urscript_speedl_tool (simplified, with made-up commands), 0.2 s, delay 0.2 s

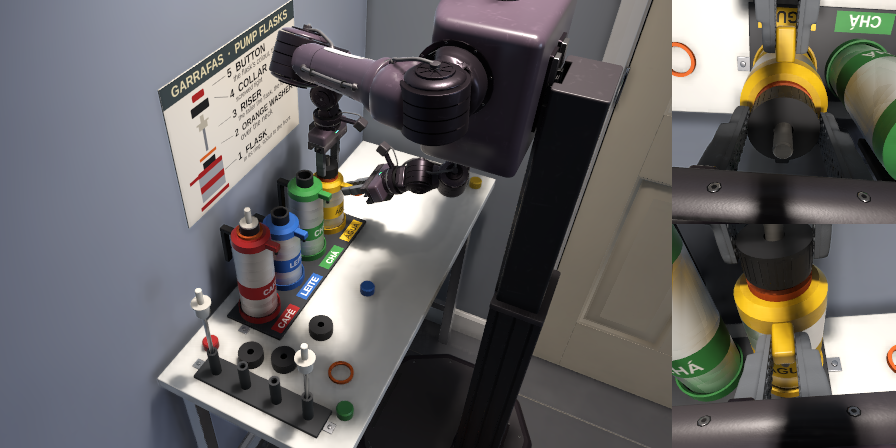R 33 962 1202, -78 48 39, 45 0 89, 17. L -21 907 1229, 0 100 0, -50 0 -87, 54. Base. Camera 1111, 0 67 74, 100 0 0

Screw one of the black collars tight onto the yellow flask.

right: speedl(in_tool([0.000, 0.000, 0.000, 0.00, 0.00, 0.00]), a=5)
right: rq_move(254)
left: speedl(in_tool([0.001, 0.005, 0.001, 0.01, 0.01, 1.98]), a=5)
left: rq_move(154)
set_base([0.000, 0.000, 0.00])
